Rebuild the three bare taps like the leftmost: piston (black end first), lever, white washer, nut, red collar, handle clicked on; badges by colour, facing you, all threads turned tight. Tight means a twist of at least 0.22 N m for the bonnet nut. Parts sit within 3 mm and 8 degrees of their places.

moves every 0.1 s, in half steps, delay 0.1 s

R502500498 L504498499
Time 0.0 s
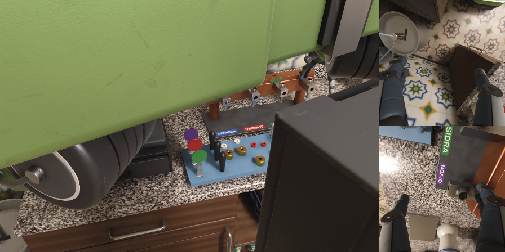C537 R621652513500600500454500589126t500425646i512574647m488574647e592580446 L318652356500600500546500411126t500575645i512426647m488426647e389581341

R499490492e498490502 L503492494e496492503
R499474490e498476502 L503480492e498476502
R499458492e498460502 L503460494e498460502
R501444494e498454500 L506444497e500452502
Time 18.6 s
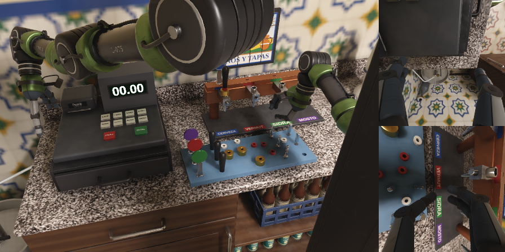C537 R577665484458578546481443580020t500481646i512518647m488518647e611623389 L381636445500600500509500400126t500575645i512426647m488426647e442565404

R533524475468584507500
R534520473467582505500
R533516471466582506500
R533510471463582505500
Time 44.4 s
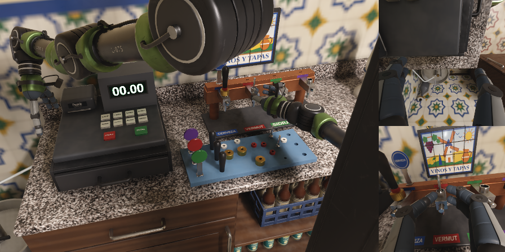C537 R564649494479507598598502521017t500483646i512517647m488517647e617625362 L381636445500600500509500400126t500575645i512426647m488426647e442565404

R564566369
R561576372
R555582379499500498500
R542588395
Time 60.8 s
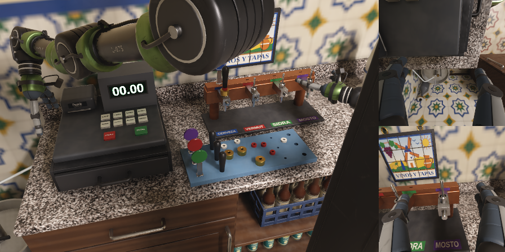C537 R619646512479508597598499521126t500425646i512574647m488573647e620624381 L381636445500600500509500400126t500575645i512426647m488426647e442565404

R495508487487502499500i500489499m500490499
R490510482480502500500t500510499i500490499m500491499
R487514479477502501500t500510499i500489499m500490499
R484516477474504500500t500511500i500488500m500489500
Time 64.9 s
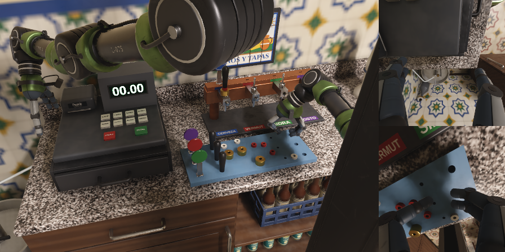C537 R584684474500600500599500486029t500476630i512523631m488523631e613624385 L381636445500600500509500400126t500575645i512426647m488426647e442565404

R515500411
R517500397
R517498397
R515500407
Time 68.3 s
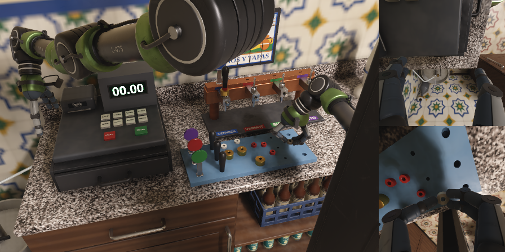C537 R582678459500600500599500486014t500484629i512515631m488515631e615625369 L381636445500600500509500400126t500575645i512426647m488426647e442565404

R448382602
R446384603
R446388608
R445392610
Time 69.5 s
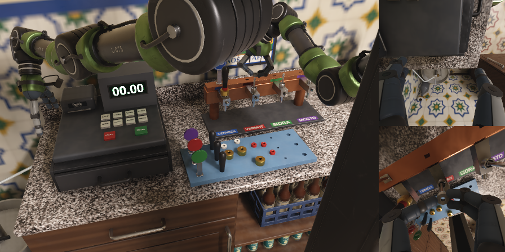C537 R558639509500600499599500486014t500484629i512515631m488515631e599604425 L381636445500600500509500400126t500575645i512426647m488426647e443565404

hold
hold
R502502499
R503504501501500502500
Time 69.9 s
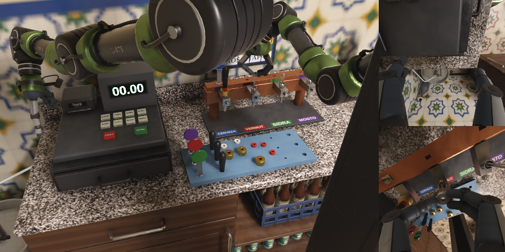C537 R558639509500600500599500486014t500484629i512515631m488515631e599604426 L381636445500600500509500400126t500575645i512426647m488426647e443565404

R503510501
R504514498
R503520497
R503524497
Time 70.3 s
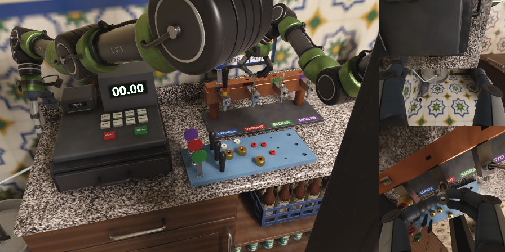C537 R558641510499600500599501487014t500484629i512515631m488515631e599604426 L381636445500600500509500400126t500575645i512426647m488426647e443565404

R503534497
R504542498
R504546498
R502542499
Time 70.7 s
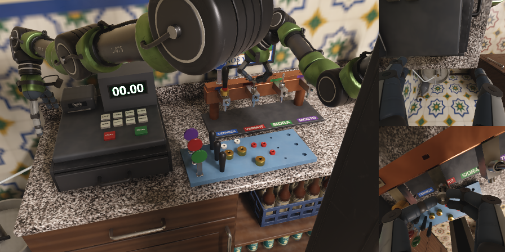C537 R558647510499600500599501486014t500484629i512515631m488515631e599605425 L381636445500600500509500400126t500575645i512426647m488426647e443565404

R503534497
R503524497
hold
hold
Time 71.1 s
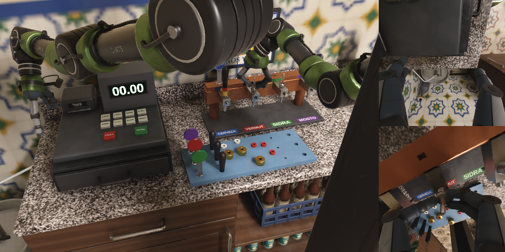C537 R558652510499600500599501486014t500484629i512515631m488515631e599606424 L381636445500600500509500400126t500575645i512426647m488426647e443565404

R502500499
hold
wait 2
Rt500501500i500499500
R503496497t500501500i500499500m500499500
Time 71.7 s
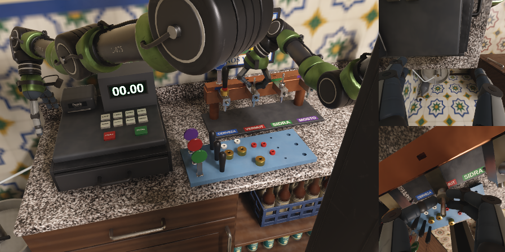C537 R558653510499600500599501486014t500484629i512515631m488515631e599606424 L381636445500600500509500400126t500575645i512426647m488426647e443565404

R503494497t500498500i500502500m500502500
R503492497t500497500i500503500m500503500
R504480498t500496500i500505500m500505500
R502472495t500494500i500506500m500506500
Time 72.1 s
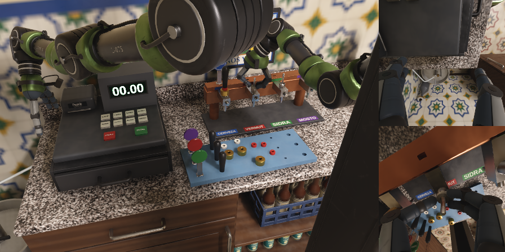C537 R558652510499600500599501486018t500482629i512517631m488517631e599606424 L381636445500600500509500400126t500575645i512426647m488426647e443565404

R495478472503504501500
R487498443503508503500
R474530409506512504500
R464556385506514504500
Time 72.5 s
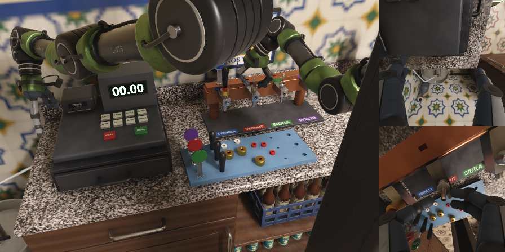C537 R556650505499600502599502484028t500477629i512522631m488522631e599608421 L381636445500600500509500400126t500575645i512426647m488426647e443565404

R457580377506516504500
R452598381503518503500
R447612396498520501500
R447620410495522498500
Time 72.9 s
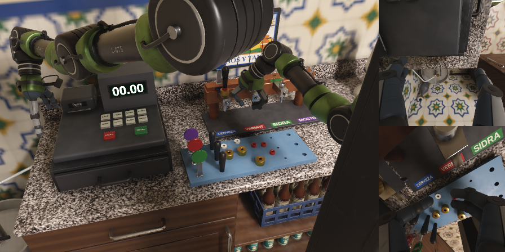C537 R548663486497600505597504475029t500477629i512523631m488523631e601618402 L381636445500600500509500400126t500575645i512426647m488426647e443565404

R451614432492522497500
R459598450492520497500
R473564468495514498500
R489532483
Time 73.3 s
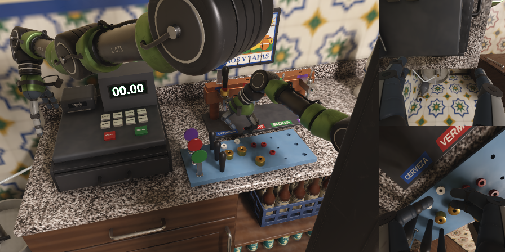C537 R541680476500600501593501464029t500477629i512523631m488523631e601621393 L381636445500600500509500400126t500575645i512426647m488426647e443565404

hold
hold
hold
hold
R500510500
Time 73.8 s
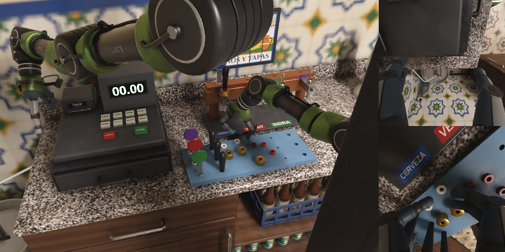C537 R539684474500600500592500461029t500477629i512523631m488523631e600621392 L381636445500600500509500400126t500575645i512426647m488426647e443565404

R501522502
R501534502
R501538502
R502536499
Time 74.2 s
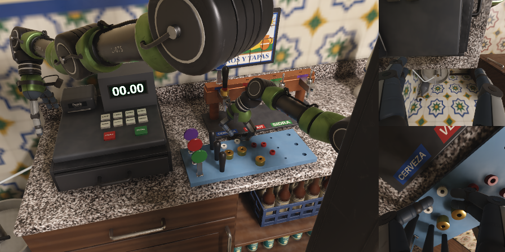C537 R539687474500600500592500461029t500477629i512523631m488523631e600621393 L381636445500600500509500400126t500575645i512426647m488426647e443565404

R502530499t500504500i500496500m500495500
R502520499t500505500i500495500
R502510499t500505500i500495500m500495500
Rt500505500i500495500m500495500
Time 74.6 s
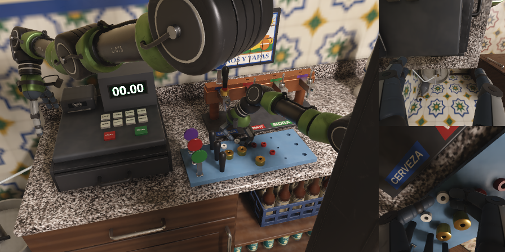C537 R539692474500600500592500461023t500479629i512520631m488520631e599620394 L381636445500600500509500400126t500575645i512426647m488426647e443565404

Rt500505500i500495500m500495500
Ri500495500m500495500
Rt500501500i500499499m500499499
Rt500501498i500499498m500499498
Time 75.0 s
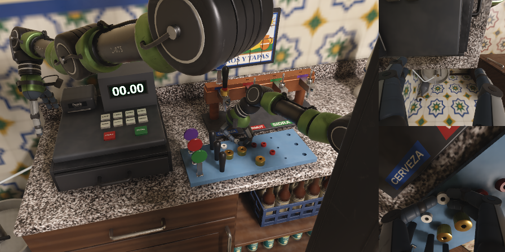C537 R539692474500600500592500461015t500484629i512516631m488516631e599620394 L381636445500600500509500400126t500575645i512426647m488426647e443565404

hold
Rt500502499i500498499m500498499
hold
R503494497
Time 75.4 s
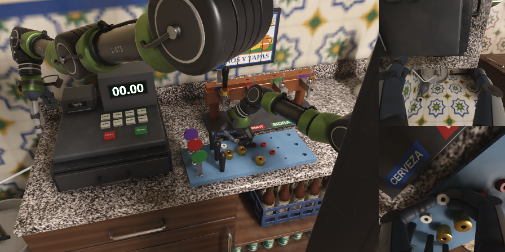C537 R539693474500600500592500461015t500483628i512516630m488516630e599620394 L381636445500600500509500400126t500575645i512426647m488426647e443565404

R503484497
R514464503
R532440515
R556416529
